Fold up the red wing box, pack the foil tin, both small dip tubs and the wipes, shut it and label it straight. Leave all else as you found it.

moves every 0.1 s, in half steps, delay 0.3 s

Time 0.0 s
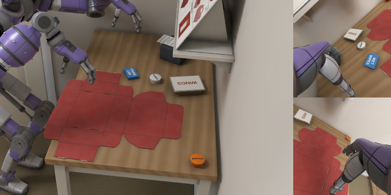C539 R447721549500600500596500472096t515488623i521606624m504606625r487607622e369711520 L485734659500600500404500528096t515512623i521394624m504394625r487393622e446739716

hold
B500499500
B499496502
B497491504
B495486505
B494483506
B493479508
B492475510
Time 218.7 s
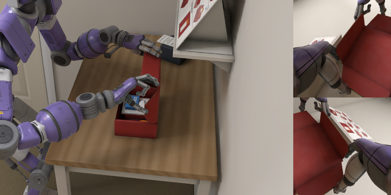C539 R510728531588547506534427560086t510494623i523595625m506594625r490540566e404719464 L515728591586546478477573564082t512503623i523406625m506406625r490460566e416764646

R486524527509494510500t502504500i503494501 L483524477493504512500t502498500
R481530521508490501500t500502500i503492502 L480530484494508504500t501499500i503506501
R478534518507486494500t499501500i504490502 L478534490493512497500t500500501i503508502
R478530509505484487500t498501500i504489502e458548516 L475532497493516489500t499500501i503508502
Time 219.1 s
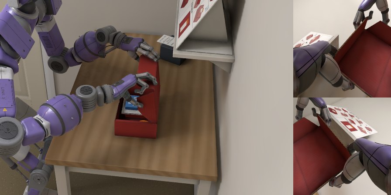C539 R507731537581558512544427553080t522502625i521600624m506594625r490540566e407717464 L511730586578558475465573559079t520498625i522402624m506406625r490460566e414766636

R476526508504484482500t497501500i503491502e442576534 L474528501494518483500i501506501
R476528506503482482500t497501500i502492501 L476530502494518483500t499499500
R479532499500482483500t497502500i501494501 L478530502494518483500t499499500i500503500m500501500
R480538490498484482500i500496500 L480528503494518481500t499495500i499502500m500503500r500500499
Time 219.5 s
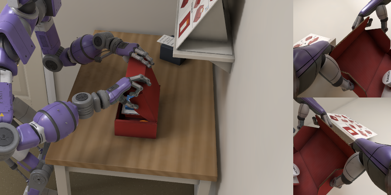C539 R502735541582553522536422552079t520501625i524596625m506594625r490540566e400725466 L506736584577554465472577557080t518500625i524405625m506406625r490460566e407766643

R482540491499486480500t498503501i500497500 L484530503495518479500t501489501i499503501m500505500r500500497e579394654
R483536494499484480500i499497500r500500501 L488532508496516481500t500492501e594378632
R483534494499484480500 L487532517496514481500t499501500i500497500m500497500r500500502
R487524495499488485500t502502500 L488522510497512486500t499504499i500496499
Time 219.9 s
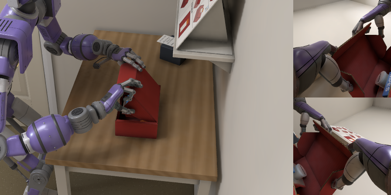C539 R497740541585541534518418554079t515499624i525592626m506594625r490540565e385751487 L500740584578541453491582556079t516501625i524408625m506407625r490460566e408758667

Ri500498500 Lt500505499r500500502
Ri499498500 L500502500501502498500t500502499
Rt503502500i499499500
Lt500499500
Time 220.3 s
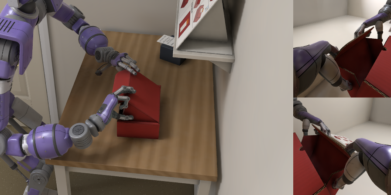C539 R494746540586529542501417556078t513500625i525592626m506594625r490540566e382760502 L498746585578529444508584554077t515499625i524407626m506407625r490460566e422738687

R499488491t503499501i500502501m500502500
R498470478i500503501
R497456469501502503500t503499500i500502500
R499450468502506507500t500499500i500501499 Li500501500
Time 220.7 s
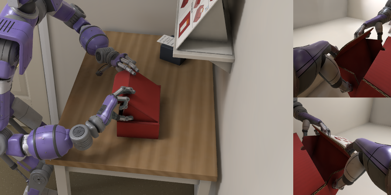C539 R494746540586529543500417556078t514500624i524592625m506594625r490540566e382760502 L498746585577529443509584554080t515501624i524405625m506406625r490460566e423738687

R502454477501510515500i500501499
R505462491500514523500t498499500
R504468501500516528500
R503472508502514524500
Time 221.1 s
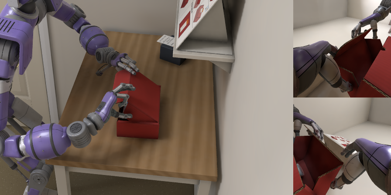C539 R493738534586531541504417555082t517498625i524595626m506596625r490540566e382756494 L498746585577529443509584554080t515500624i523405625m506406625r490460566e423738687

R503476508501512520500
R505476508501512520500 L500500500i501501501
R506476500500514522500
R505478491500518523500
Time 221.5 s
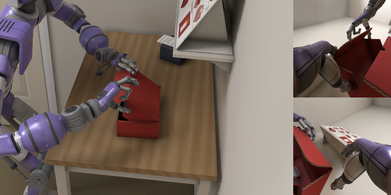C539 R494731534582547533525419554084t515497625i524596625m506596625r490540566e384736472 L498746585577529443509584554080t515500624i523405625m506406625r490460566e423738687

R506480496499518525500 Li501502500
R506480500500518528500
R506480507501518530500
R503482514501516532500
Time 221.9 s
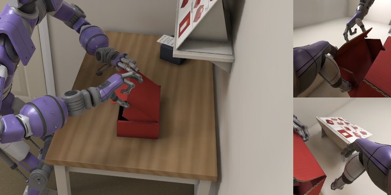C539 R495726534577559524543424550084t515497625i524596625m506596625r490540566e395706459 L498746585577528443509584554080t515500624i524405626m506406625r490460566e423738687

R503488520499516532500
R503494525499518530500
R501500530501518530500 Li500502500
R502506535501518530500
